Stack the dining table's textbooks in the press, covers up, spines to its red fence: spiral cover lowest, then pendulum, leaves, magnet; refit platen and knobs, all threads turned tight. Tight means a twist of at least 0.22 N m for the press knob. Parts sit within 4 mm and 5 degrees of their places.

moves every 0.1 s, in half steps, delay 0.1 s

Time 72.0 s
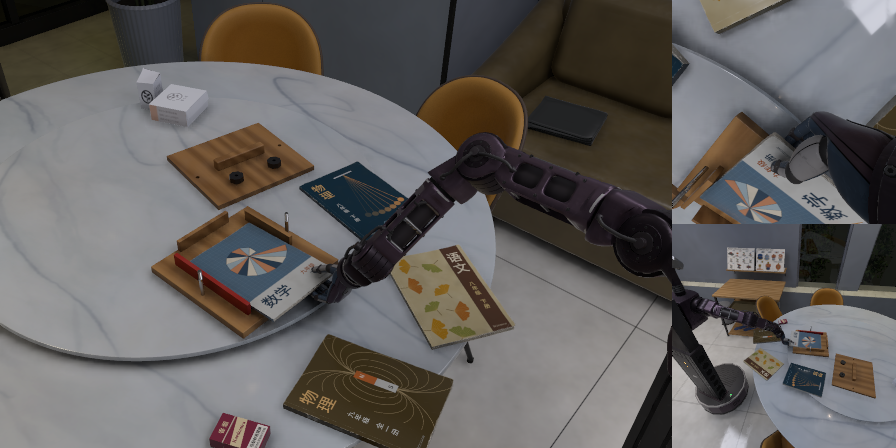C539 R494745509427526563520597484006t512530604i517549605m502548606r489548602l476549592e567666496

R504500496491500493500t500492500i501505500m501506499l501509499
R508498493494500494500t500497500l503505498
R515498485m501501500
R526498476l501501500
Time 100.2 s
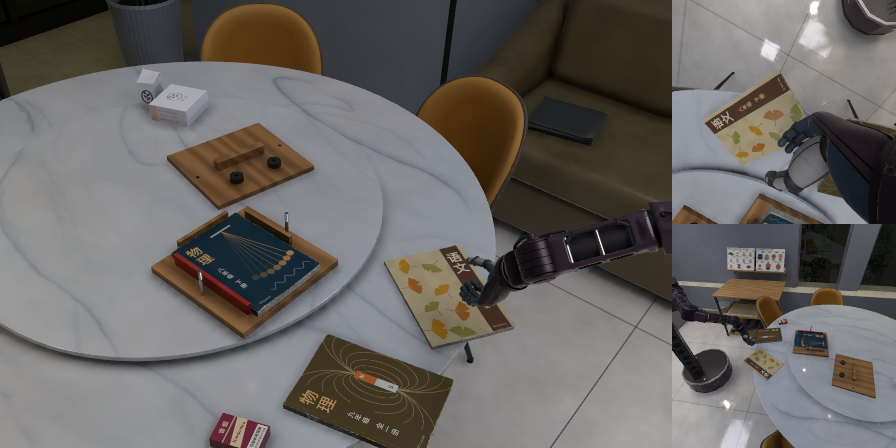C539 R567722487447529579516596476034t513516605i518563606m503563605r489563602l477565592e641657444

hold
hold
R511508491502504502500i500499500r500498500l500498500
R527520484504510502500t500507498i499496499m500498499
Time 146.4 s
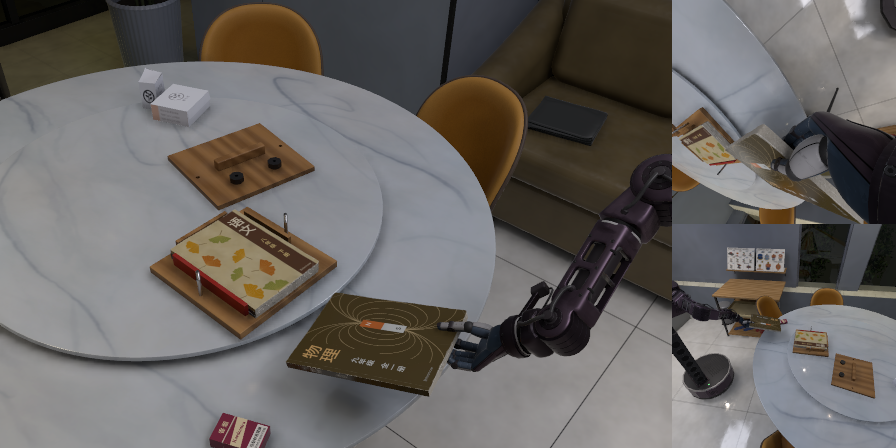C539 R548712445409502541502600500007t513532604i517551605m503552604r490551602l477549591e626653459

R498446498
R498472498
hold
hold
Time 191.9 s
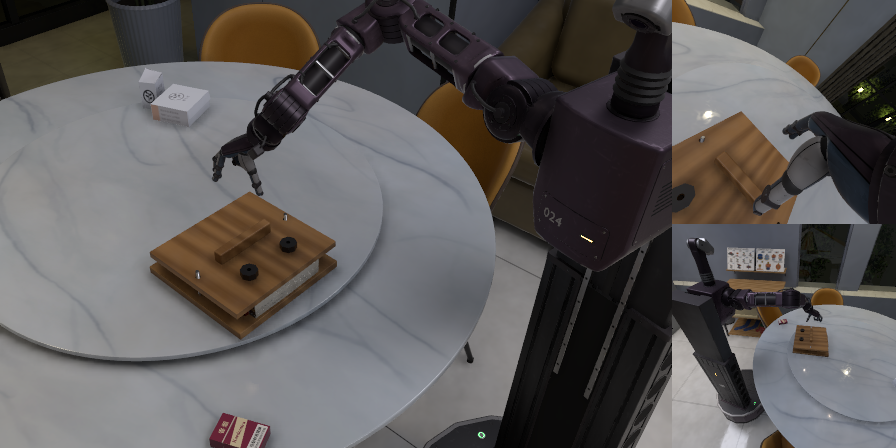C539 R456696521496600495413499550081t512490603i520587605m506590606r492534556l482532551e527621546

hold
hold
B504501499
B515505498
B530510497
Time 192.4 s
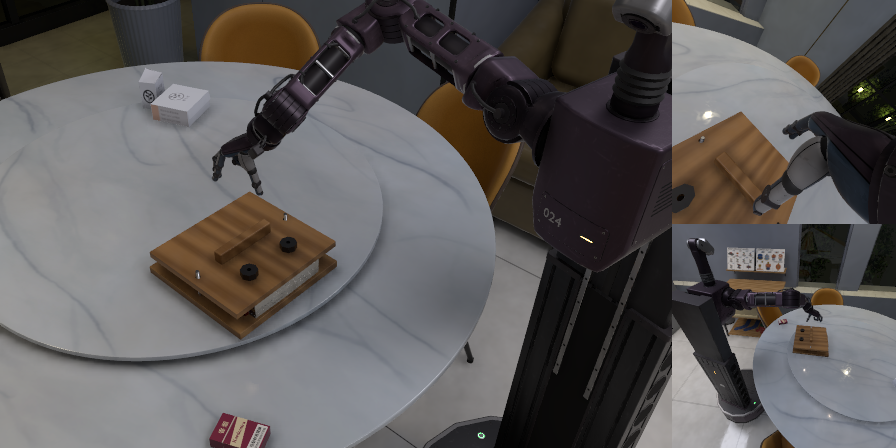C539 R456696520496600495413499550081t512490603i520587605m506590606r492534556l482532551e527621545

B543514495
B552516494
B556517493
B555517494
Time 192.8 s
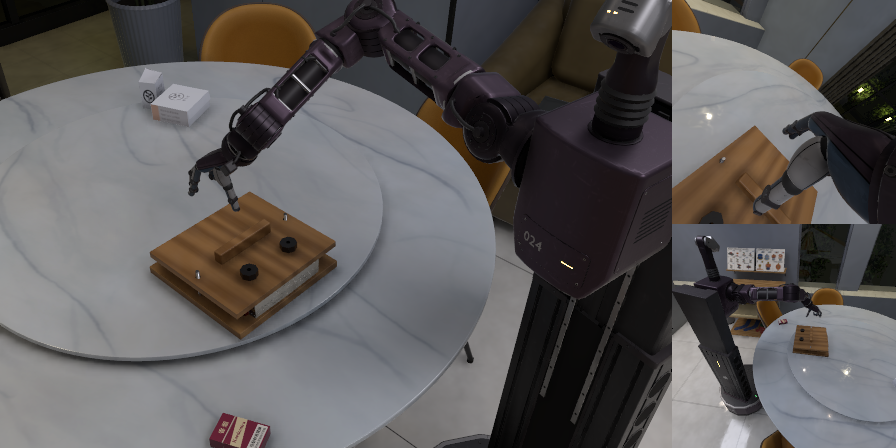C539 R444696506496600496414499551081t512490603i520587605m506590606r492534556l482532551e518621532

B549516494
B540513495
B528509496
B514505498
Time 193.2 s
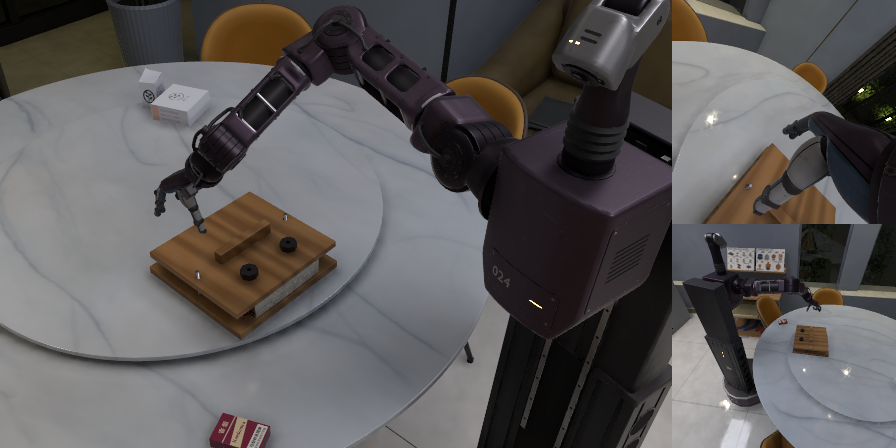C539 R432696492496600496415499553081t512490603i520587605m506590606r492534556l482532551e506621516

hold
hold
hold
hold
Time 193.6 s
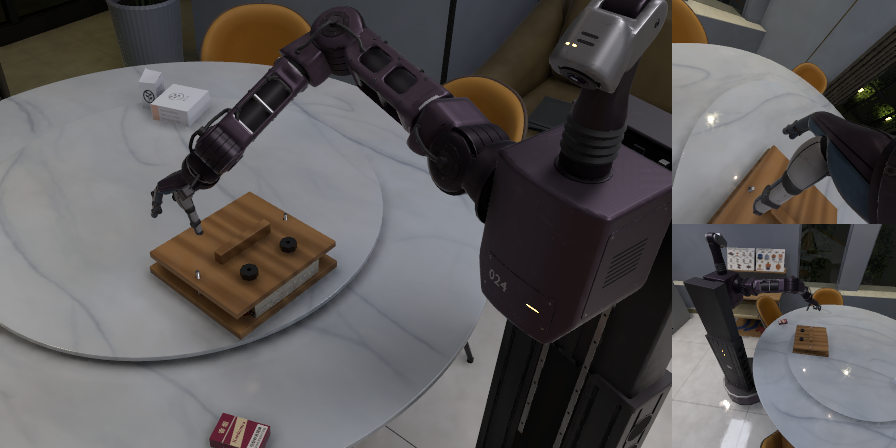C539 R432696491496600495415499553081t512490603i520587605m506590606r492534556l482532551e504620513

R498500494
hold
hold
hold
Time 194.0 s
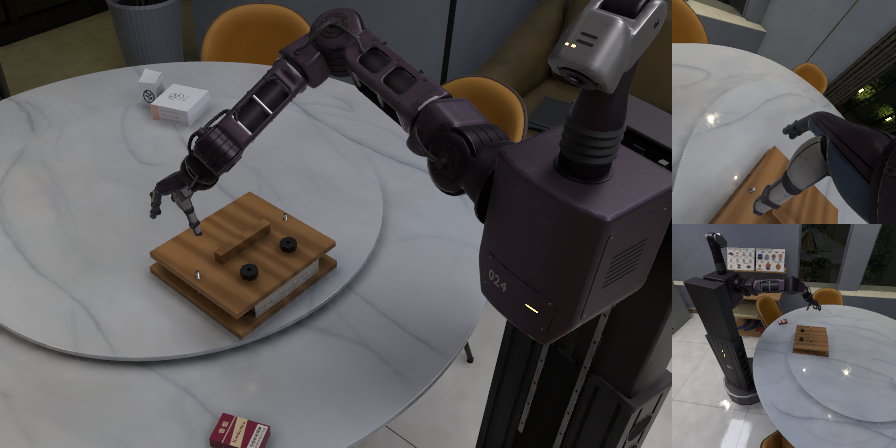C539 R432696491496600496415499553081t512490603i520587605m506590606r492534556l482532551e504621513

R512506505500494500500t500513501i500491500m500490499
R527514512502484500500t500516501i500488500m500488499
R548526525502472500500i500489500m500489500
R565536535502462500500t500501500i500501500m500498500
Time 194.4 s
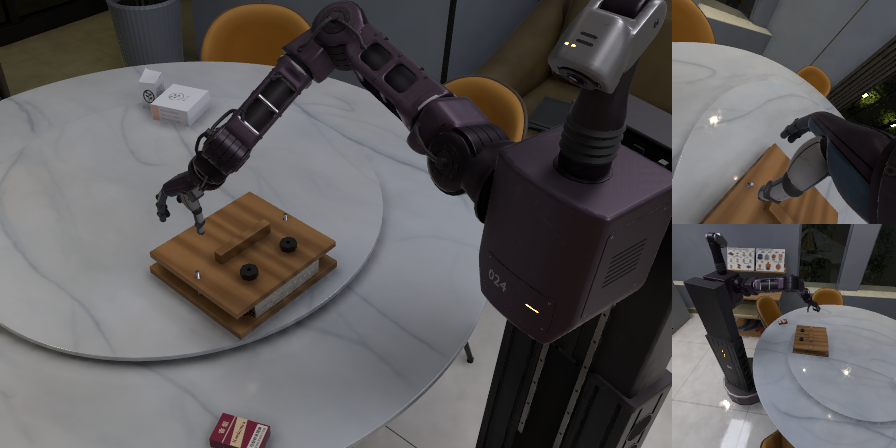C539 R435698493496600496411499546063t513503605i520577605m506580605r492534556l482532551e506618514

R577542543502456500500t500512500i500494500m500491500r500500499l500501498
R582546546502454500500t500503500i500496500m500495500r499500500l500500499
R584548548504452498500i500497500m500495500
R586548548504450498500i500499500
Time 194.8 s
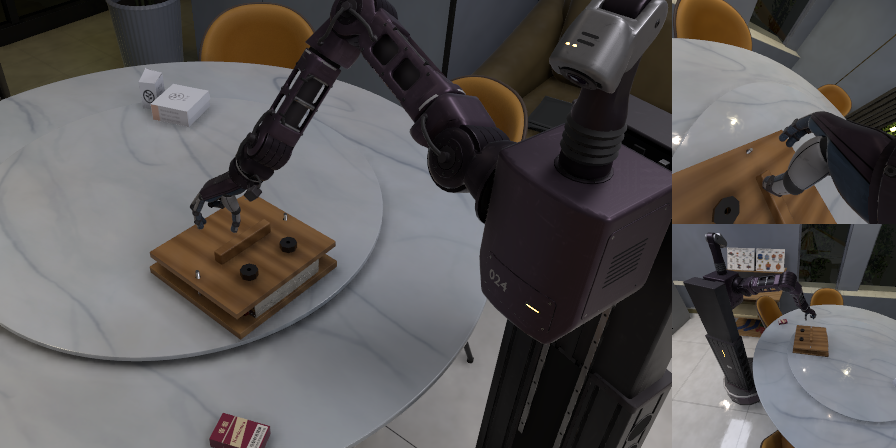C539 R451707502497600497401498516050t513510605i520572605m506572605r491534555l482533550e513612517

R586548546504452498500
R586548546504452498500r501500500
R581548544504454498500
R575546541504456498500
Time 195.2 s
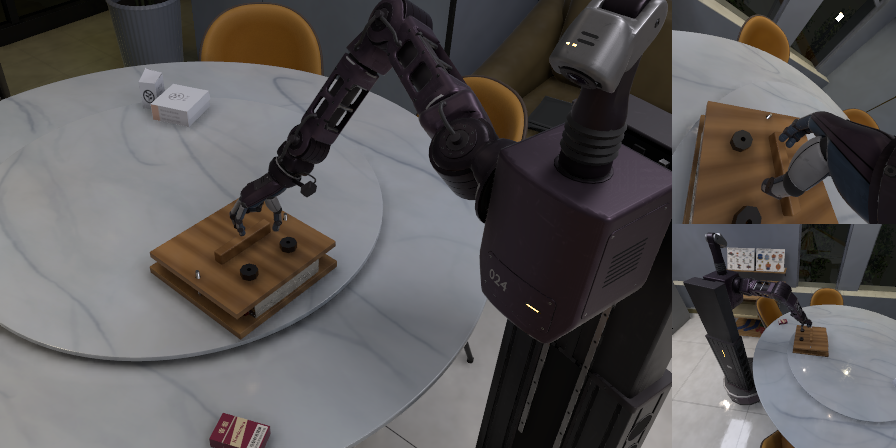C539 R468717512499600499402499481052t513508605i520572605m506572605r492534555l482532550e528619525

R558536530502466498500
R537524519502478498500
R517510507502490500500
hold
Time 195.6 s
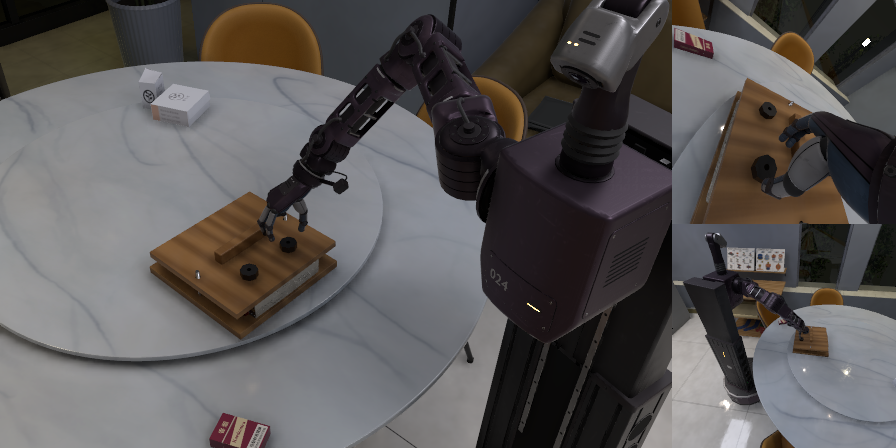C539 R479724518500600500408500461052t513508605i520572605m506572605r492534555l482532550e542629529

hold
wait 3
R498498496
hold
hold
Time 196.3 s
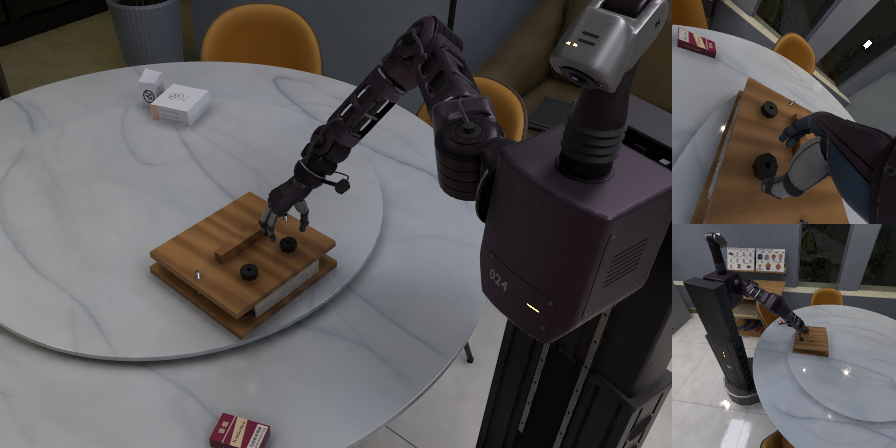C539 R479724518500600500408500460052t513508605i520572605m506572605r492534555l482532550e543630529

hold
R500504500
R502510500
R502518500
R502524500
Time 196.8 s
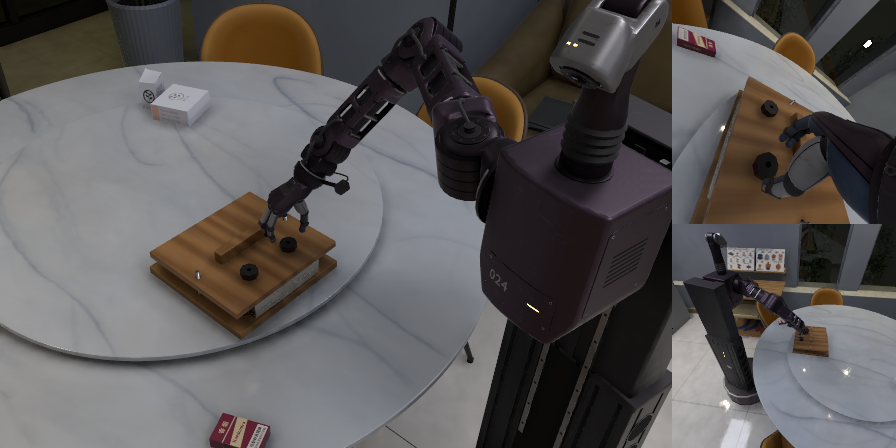C539 R479725519500600500408500461052t513508605i520572605m506572605r492534555l482532550e543631529

R500528498
R500528498
R500520498
R500512498
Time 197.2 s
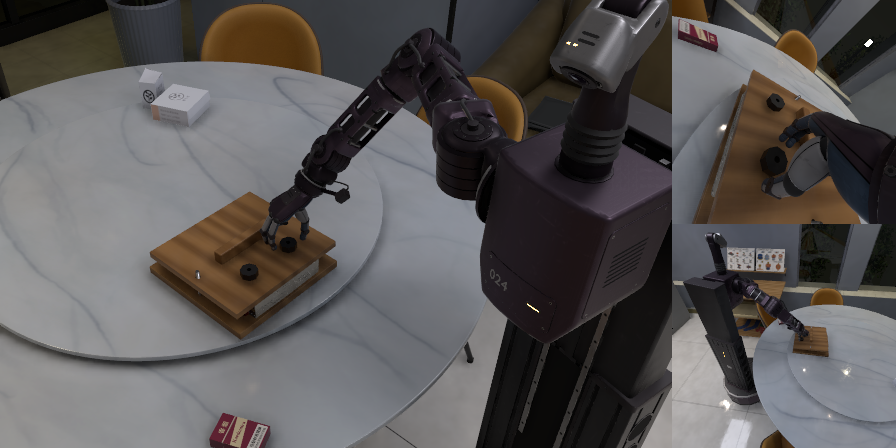C539 R479731519500600500408500460052t513508605i520572605m506572605r492534555l482532550e542636529

R500506496
hold
hold
hold
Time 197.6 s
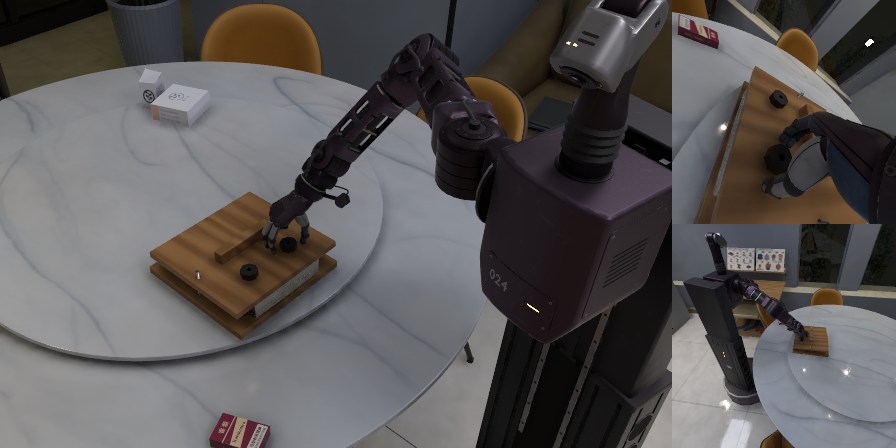C539 R479733519500600500408500461052t513508605i520572605m506572605r492534555l482532550e542638529

Rt500512500i500489500m500488500
hold
Rt500511500i500488500m500488500
Rt500509500m500495500
Rt500499500i500499500m500499500
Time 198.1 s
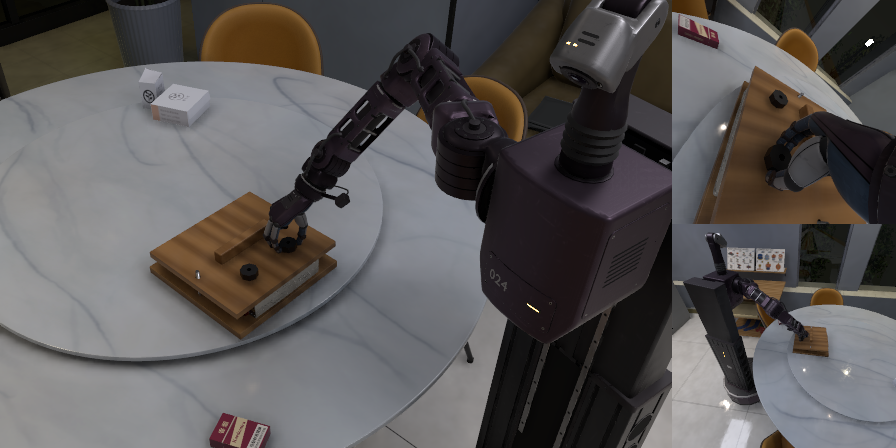C539 R479733519500600500408500461031t513517605i520561606m506561605r492534555l482532550e542638529

Rt501515496i499493498m499493497r500500499l500501499
Rt503530489i498485495m499486494r500500497l501500498
Rt505539482i498480493m499481492l501500498
R500492498r500500497l501500498
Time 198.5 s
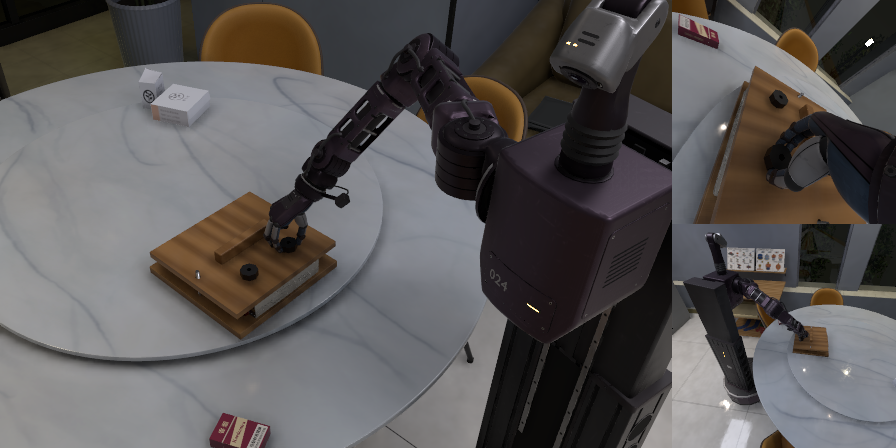C539 R479733519500600500408500461027t512519604i520559605m505559605r492534554l482533549e542638529

R500482498t505538482i497478492m499480492l500500498
R500468500r500500498l500500498
R498456504r499500498l500500498
R497454520t505537483m501483493r499500498
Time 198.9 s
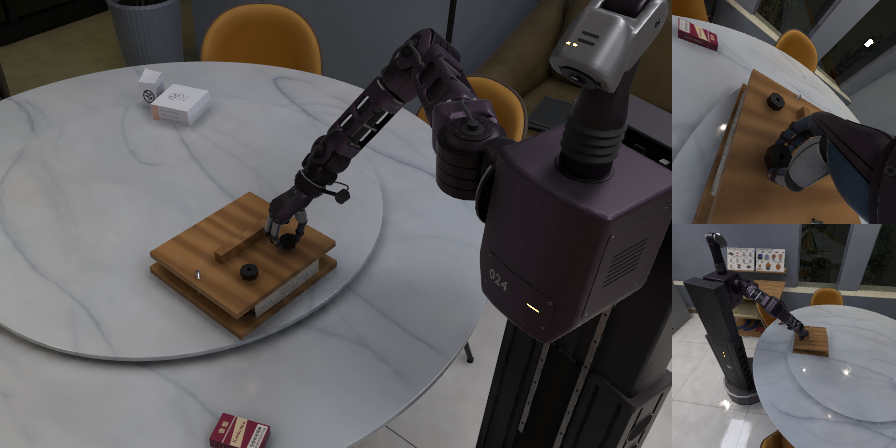C539 R479728519500600500408500461025t512520604i521559605m503557605r492534551l482533546e543633529

R495464538t505535484i497479493m501484493r500500498l500501498
R492478555t505534485m501485494r500501498
R491488565t505532486i497481494
R491492571t504531487m501486494l500501499
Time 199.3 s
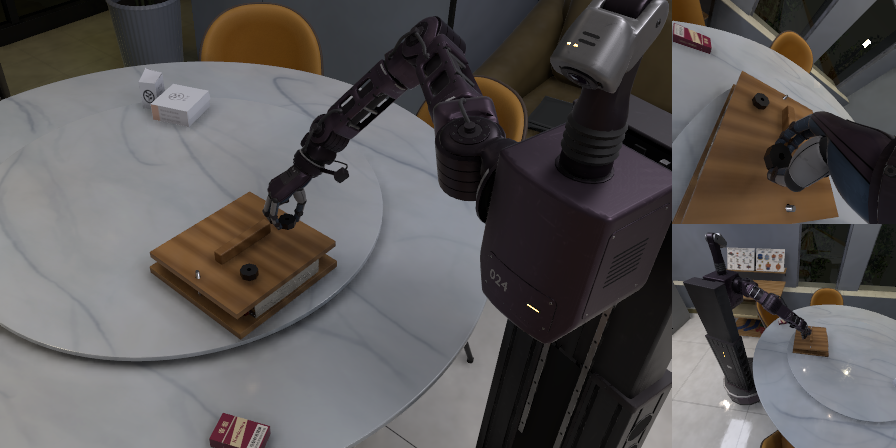C539 R478722527500600500408500460025t512520604i521559605m504557605r492534549l482534544e544631529

R491494569t504530488m500486495r500501499
R492496557i497482495m500487495
R495496540r500501499l500501499e494524498
R498498522
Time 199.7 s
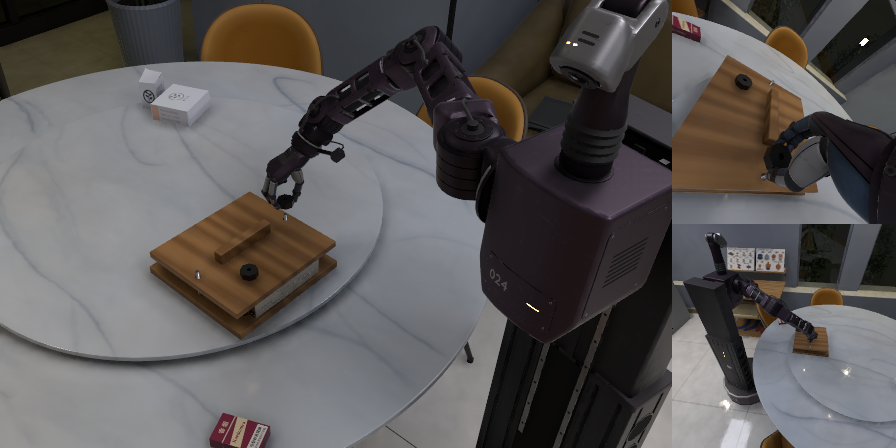C539 R476721541500600500408500460026t512520604i521559605m505558605r492535548l482535543e543635529

Rt504528489i497483494r500501499
R500498498t504528490
Rt504527490i496483495m500488495
Rt504529489m500487495
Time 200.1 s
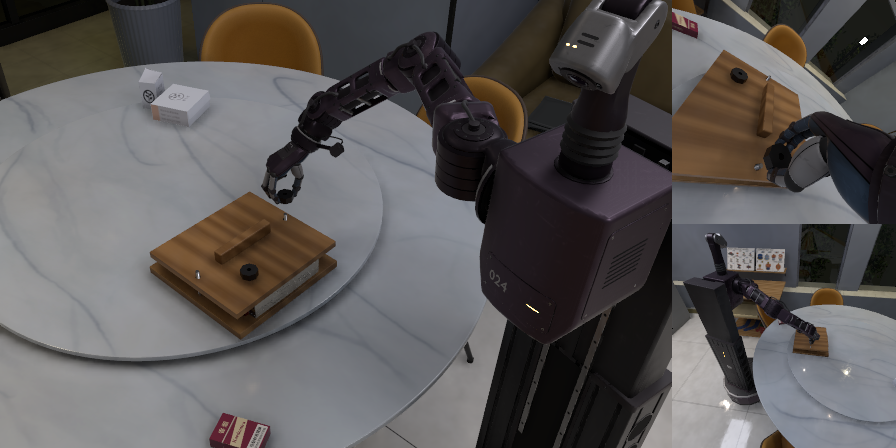C539 R476721544500600500408500460026t512520604i521559605m505557605r492536547l482535542e543637529

R500500496t504531488i497482495
R500506496
R498512496
R498522498
